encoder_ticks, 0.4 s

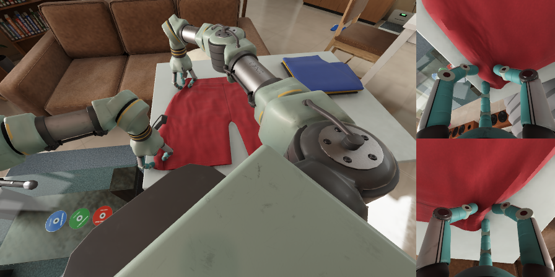R joints 84 30 -97 33 -114 97 119, 636 -405 14, 0 0 -100, 82 57 0, 30, tips 0 -25 145, 19 11 144, -19 11 145. L joints 87 0 -102 98 -121 92 -58, 386 -99 14, 0 -1 -100, -64 -77 1, 32, tips 0 25 145, 20 -12 145, -20 -12 145. Torso joints 253. Base. Head -41 56. Camera 64 -62 531, 43 -36 -83, -66 -75 -1
3006,2394,939,2427,747,3148,3397,30,0,-25,145,19,11,144,-19,11,145,3041,2049,883,3162,666,3093,1383,32,0,25,145,20,-12,145,-20,-12,145,253,0,0,2048,1577,2686

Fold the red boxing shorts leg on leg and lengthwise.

3002,2412,943,2459,747,3139,3414,27,0,-23,145,18,10,144,-18,10,145,3039,2040,879,3159,662,3095,1390,27,0,22,145,18,-10,145,-19,-11,145,253,0,0,2048,1578,2686
